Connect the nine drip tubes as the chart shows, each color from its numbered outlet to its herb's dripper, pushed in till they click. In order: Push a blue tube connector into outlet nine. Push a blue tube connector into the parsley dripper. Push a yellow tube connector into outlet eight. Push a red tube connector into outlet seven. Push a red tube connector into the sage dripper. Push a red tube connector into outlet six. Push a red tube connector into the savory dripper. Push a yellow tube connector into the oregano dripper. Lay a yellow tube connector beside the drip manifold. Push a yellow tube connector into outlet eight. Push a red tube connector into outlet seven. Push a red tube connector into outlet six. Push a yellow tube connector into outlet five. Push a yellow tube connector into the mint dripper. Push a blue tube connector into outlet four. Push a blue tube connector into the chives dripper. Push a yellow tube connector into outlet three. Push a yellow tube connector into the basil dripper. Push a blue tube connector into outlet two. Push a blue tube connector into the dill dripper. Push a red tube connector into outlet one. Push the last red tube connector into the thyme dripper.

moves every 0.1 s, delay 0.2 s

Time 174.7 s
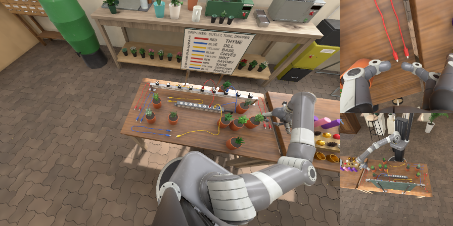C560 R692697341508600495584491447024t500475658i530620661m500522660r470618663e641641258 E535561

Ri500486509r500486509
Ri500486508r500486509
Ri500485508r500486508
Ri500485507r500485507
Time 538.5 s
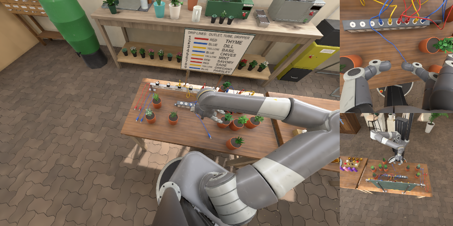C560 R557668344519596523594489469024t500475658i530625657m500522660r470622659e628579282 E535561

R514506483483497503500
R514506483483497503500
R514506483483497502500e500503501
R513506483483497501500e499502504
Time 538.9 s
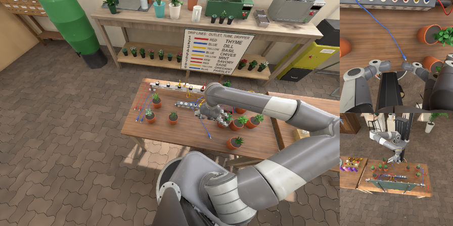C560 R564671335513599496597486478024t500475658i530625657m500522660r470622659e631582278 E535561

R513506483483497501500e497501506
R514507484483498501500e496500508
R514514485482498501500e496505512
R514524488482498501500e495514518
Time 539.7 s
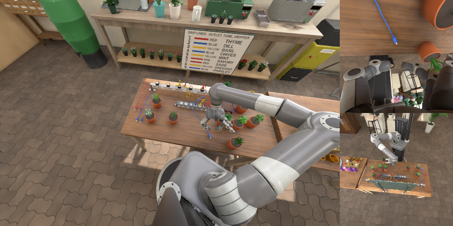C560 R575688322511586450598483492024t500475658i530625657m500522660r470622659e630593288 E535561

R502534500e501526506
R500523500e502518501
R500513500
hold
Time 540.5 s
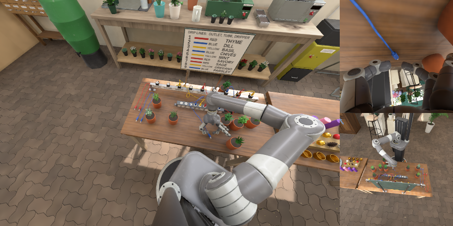C560 R577704322511584446598482493024t500475658i530625657m500522660r470622659e629605292 E535561

R500515500
R500517500500499500500
R500513500e502513502
R500507500
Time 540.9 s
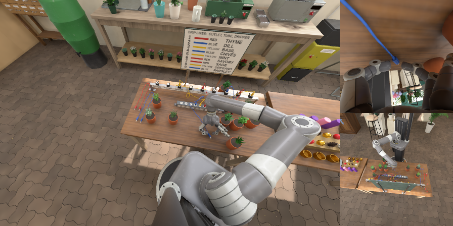C560 R577709322511584446598482493024t500475658i530625657m500522660r470622659e629608293 E535561

hold
hold
Rt500502502m500496500r500503498
Rt500503502m500495500
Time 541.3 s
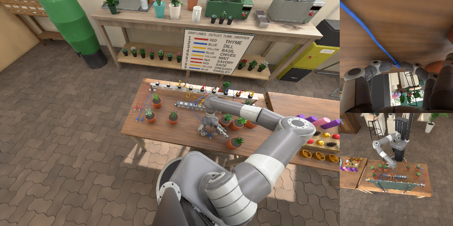C560 R576712322511584446598483494023t500477656i530625657m500522660r470622659e630612293 E535561

Rm500495500
Rt500503502m500495500
Rm500495500
Rt500502502m500495500
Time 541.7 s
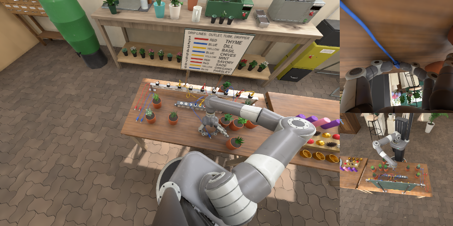C560 R576712322511584447598483494015t500479656i530625657m500518660r470624657e630612293 E535561

Rt500498501m500499499
Rt500500499i500498501m500495497r500497502
Ri500497502r500495504
R501500500t500502500i500497502m500494498r500495504
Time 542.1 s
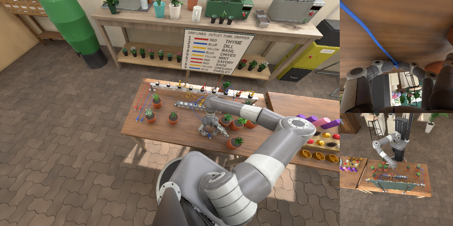C560 R577711322511584447598483494012t500481657i530625657m500515661r470624657e629612293 E535561

R501495500i500495504m500496499
R500485499r500497503
R499474499501500500500t500504499i500495504m500496499r500496503e501480496
R499463500503500500500i500494505m500495498r500494505e502473492
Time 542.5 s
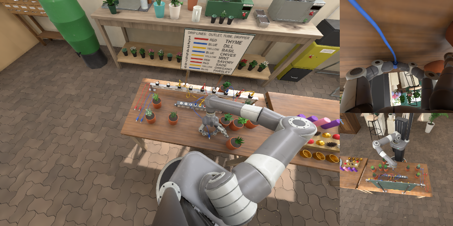C561 R577709322512584447598483494007t500481657i530619662m500512659r470619661e629609292 E535561

R498455500504500500500t500504499i500493505m500493497r500492506e502464488
R496452500505501500500t500505498i500492505m500492496r500493505e500461487
R493453503507502500500t500506498i500494504m500491496r500494504e500464485
R490456507509504500500t500507497m500491495e500468484
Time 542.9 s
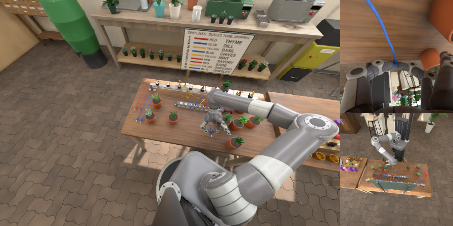C560 R576693322512587451598483493007t500481657i530613666m500511660r470613666e630599289 E535561

R488460510511505500500m500490495e500473484
R487463512513506500500t500508496m500488494e499475484
R486464514514507500500m500488493e498476484
R485465514514507499500t500509495m500487493e497478487
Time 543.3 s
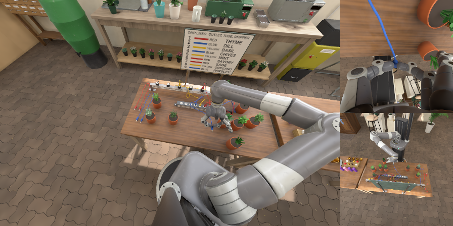C561 R571674326510593465598484484006t500482658i530608669m500511660r470608669e630585282 E535561

R486467516514507499500t500510495i500499501m500486492r500498501
R488471518514507498500t500510494i500497502r500497502
R489475520513508497500t500511494m500485491r500497502
R489477521513508496500m500484490r500497502e489481499
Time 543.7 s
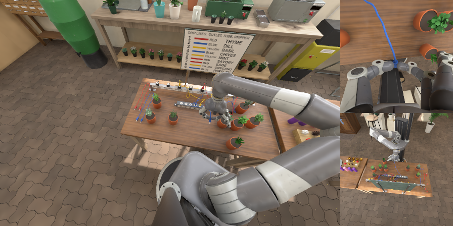C560 R565659333509599486595487471006t500482658i530608670m500511660r470607670e629574276 E535561

R489477522513508496500t500510494i500496502m500486491r500495502e487482501
R489477522513508495500t500508495i500495503m500488493r500495503e484480503
R489477522513508494500i500494503r500494503
R488478523513508494500t500509495i500495503m500487493r500494503
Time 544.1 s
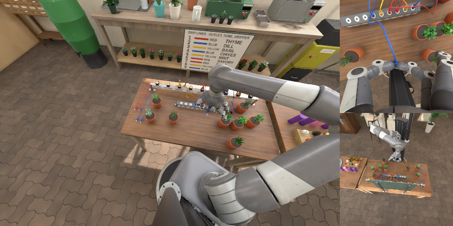C560 R560649343514599504589488457006t500482659i530604672m500511660r470602672e624565275 E535561

R489478523513508494500i500496502m500488493
R489478523513509493500t500508495i500496502r500496502e473476506
R489478523513509492500i500498501e470477508
R491480524512509492500i500498501
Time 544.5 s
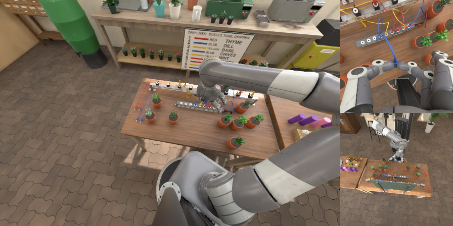C560 R556639353525595520582490444006t500482659i530598675m500511660r470597675e614554277 E535561

R494481525511509492500
R497482526510510492500t500510494m500486492
R498483527510511492500t500511493m500484490
R498484528509511491500t500510494i500499500m500486492r500499500e466492517
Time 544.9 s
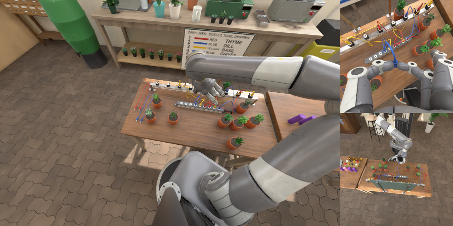C560 R553630364540586530572491431006t500482659i530596676m500511660r470595677e599544281 E535561

R499484528509511491500t500511493m500484490e467496520
R499485529509511490500t500513492i500499500m500481489e466499521
R499485529508511490500t500514491m500479487r500501500e466503523
R500487529507511490500t500516490m500477485e468508525
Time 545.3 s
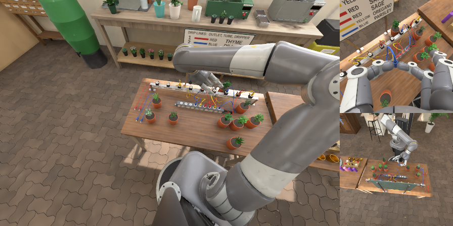C561 R553623377556576532557493418006t500482659i530595676m500511660r470594677e584540288 E535561

R504491529507511490500t500517489m500476484e471513527
R511502529506511491500e477519529
R518514530504511492500e483525531
R525524530502511493500e489531532
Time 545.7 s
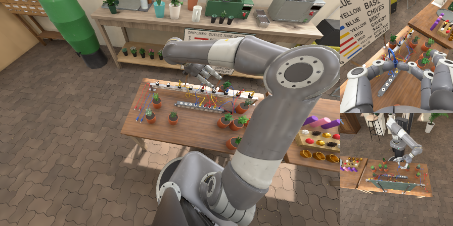C560 R554617390572564528541494409006t500482659i530595676m500511660r470595677e570543299 E535561

R530530528502511494500e493534530
R532533523502509495500e499532525
R532534518501506496500e505529519
R532534511501504498500e511524514
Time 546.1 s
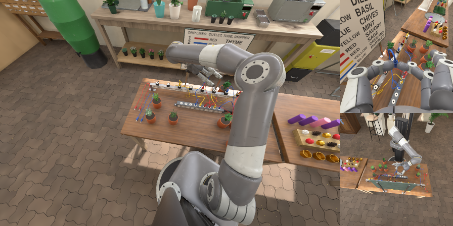C561 R565628402582556516523494403006t500482659i530595676m500511660r470595677e564556313 E535561

R532535506501502499500e516520509
R532535504501501499500e517520508
R531536504500501498500e516521507
R527537505e513522508
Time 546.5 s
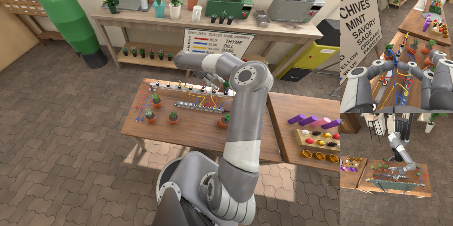C560 R579642407584553511517494402006t500482659i530595676m500511660r470595677e567568320 E535561

R523538505e513522507
R518538504501499500500e511522506
R514539503501498500500e509521506
R509535502501498500500e507519505
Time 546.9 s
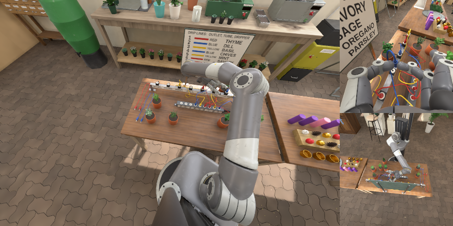C560 R591659409585551510515494401006t500482659i530595676m500511660r470595677e572578324 E535561

R505528501e505516504
R503519500
R501511500500499500500t500514490i500498501m500481488r500499500
R500505500t500510493i500496502m500486492r500497501
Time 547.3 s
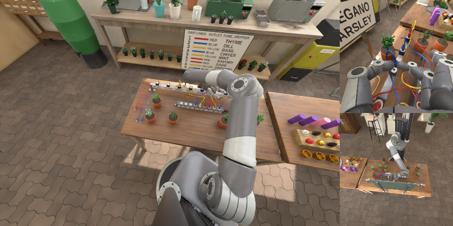C561 R594673410585551512517495402006t500482659i530595676m500511660r470595677e575587326 E535561

Rt500509494i500497501m500489494
Ri500499500r500499500
Ri500502499r500501499
hold
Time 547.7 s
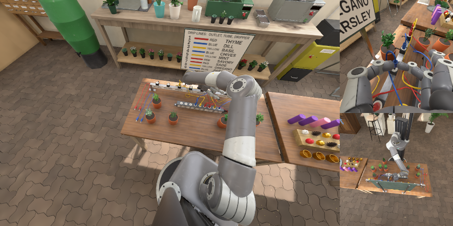C561 R594675410585551513518495402006t500482659i530591678m500511661r470592677e575588327 E535561

hold
R500501500502500502500
R500503499504500504500
R500504499504500504500
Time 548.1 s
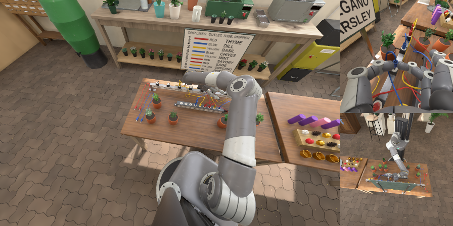C561 R594675410585551513518495402006t500482658i530593677m500512661r470593676e575588327 E535561

R500506500504500504500
R500505500
R500503499
R500502500
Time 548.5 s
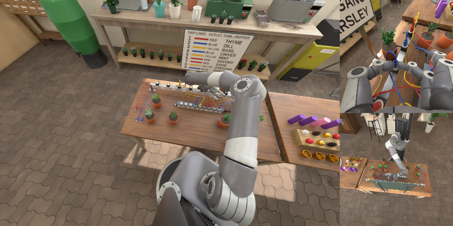C561 R594677410582555516518502402006t500482658i530594677m500512661r470593676e578587326 E535561

hold
R500501500t500509494i500501499m500485491r500501500
Rt500511493m500483489
Rt500513492m500480487
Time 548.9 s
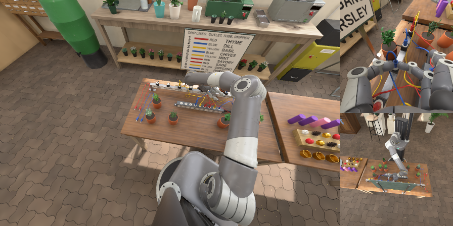C560 R594678410582555516518502402006t500483658i530594677m500512661r470594676e578587326 E535561

R500502500t500514491m500477485
R500504500t500516490m500475483
R499507500
R499510500
R500511500
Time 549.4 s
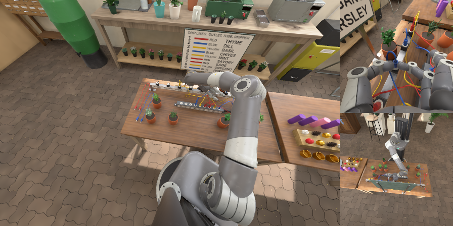C560 R594678410582555516518502402006t500483658i530594676m500512661r470595676e578587326 E535561

R500511500
hold
hold
R500502500
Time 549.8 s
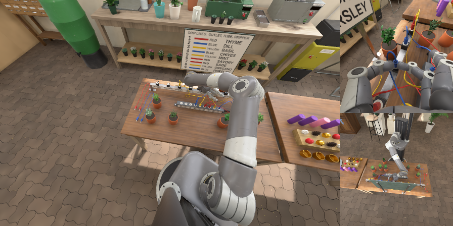C560 R594680411582555516518502402006t500483658i530594676m500512661r470595676e577589327 E535561

R500499500
hold
Rt500515491i500500501m500476484r500499500
Rt500512493i500497501m500481488r500497501
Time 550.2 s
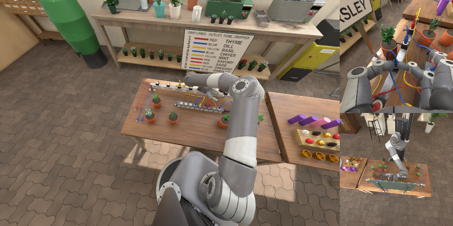C561 R594680410582555516518502402006t500483658i530594676m500512661r470595676e578589326 E535561

Rt500509495i500496502m500486492r500497501
Ri500498501r500499501
Ri500501500r500501500
Rt500507496i500505498m500488493r500504498
Rt500501498i500516492m500497496r500515492
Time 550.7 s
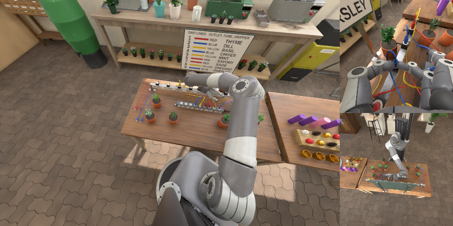C561 R594680410582555516518502402006t500483659i530592677m500512661r470593677e578589326 E535561

Rt500494500i500522487m500507498r500524486
Rt500492501i500522486m500511499r500522487
Rt500492500i500516489m500512501r500516489
Rt500496500i500511491m500507501r500511491
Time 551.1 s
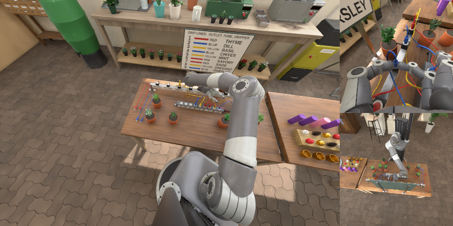C560 R594680410582555516518502402014t500479658i530613666m500516659r470614666e578589326 E535561

Ri500507494m500502500
hold
R498499499
R495497499
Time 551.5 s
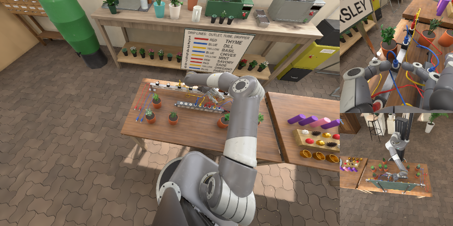C560 R594680410582555516518502402024t500475658i530624657m500523660r470624657e577589326 E535561

R491491498e499495498
R487483497500500501500e498489497
R485472496500500502500e498481494
R486461497499500504500e500474490
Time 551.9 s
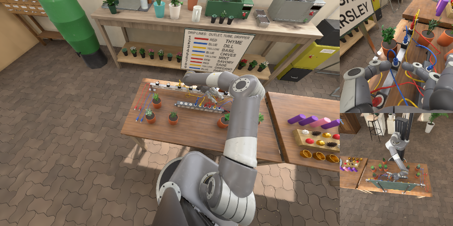C561 R591677409582555516518502402024t500475658i530625657m500523660r470625657e577587326 E535561

R491457495498498505500e506469485
R497457491497496506500e514466479
R503461486496492507500e523466473
R510467482495489507500e531467467
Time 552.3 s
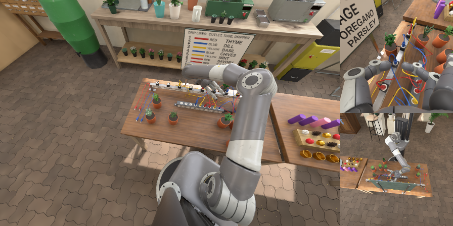C561 R586661407578560518521502402024t500475658i530625657m500523660r470625657e578576321 E535561

R514470479494487507500e535469462
R515471478494486507500e535473459
R515472479493486507500
R516472479492486507500
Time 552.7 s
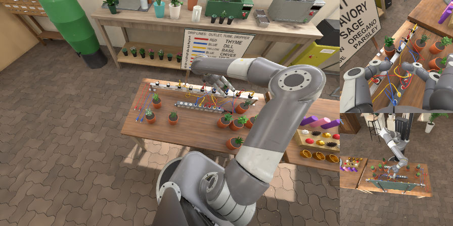C560 R589646400567569526538498407024t500475658i530625657m500523660r470625657e590562307 E535561

R516472479492486507500
R516474478492486506500e529491459
R517477478492486506500e529497461
R518481477492487507500e527501462
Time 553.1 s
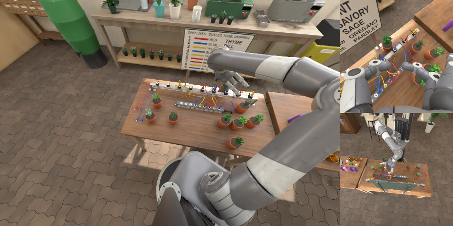C560 R596634390554578531557493418024t500475658i530625657m500523660r470625657e603552289 E535561

R519483476492488508500e526505464
R519485476491488508500e525508467
R520486476491488507500e522510471
R520487476490488506500e519510474
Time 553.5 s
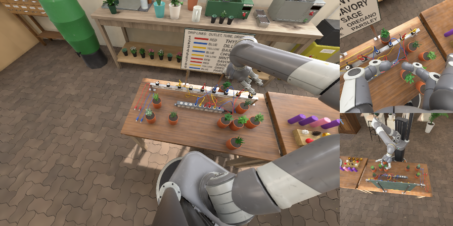C560 R603626380539587531573491433024t500475658i530625657m500523660r470625657e615552272 E535561

R519487476490488506500e515510479
R518488477490489506500e512508483
R515490482492491504500e508506488
R511493488494494503500
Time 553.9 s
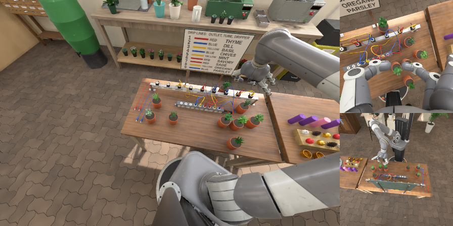C560 R610620369526593525586490449024t500475658i530625657m500523660r470625657e623556260 E535561

R506496493496496502500
hold
hold
hold
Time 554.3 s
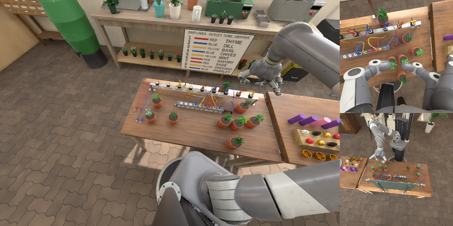C560 R614617364520596520590490458024t500475658i530625657m500523660r470625657e626558255 E535561

hold
B500500503
B500500509
B500500516
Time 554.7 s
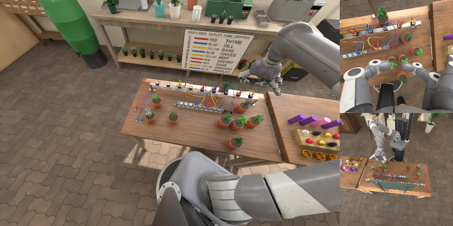C560 R614617364520596520590490458024t500475658i530625657m500523660r470625657e626558256 E535561

B500500522
B500500528
B500500534
R499500500 B500500540
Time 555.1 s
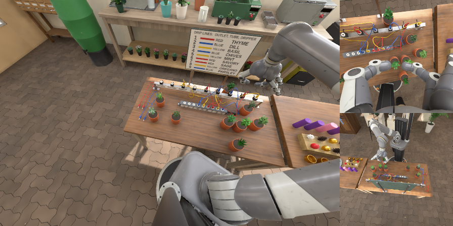C560 R614617364520596520590490458024t500475658i530625657m500523660r470625657e626558255 E535561

B500500546
B500500551
B500500555
B500500560
